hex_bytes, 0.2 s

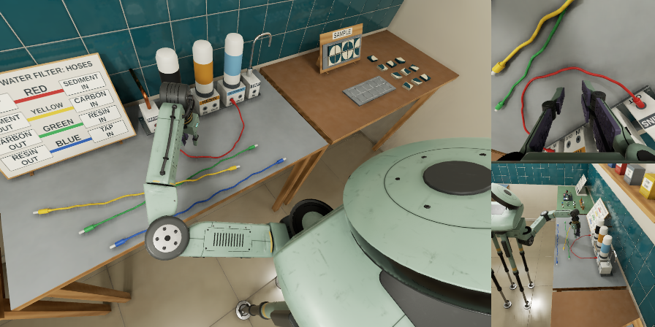R -134 673 529, 3 98 18, -97 -1 23, 30. Base. Camera 1616, 9 83 55, 99 -11 0

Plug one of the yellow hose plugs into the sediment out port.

8306AB7FF8527FB9E1C07800800800
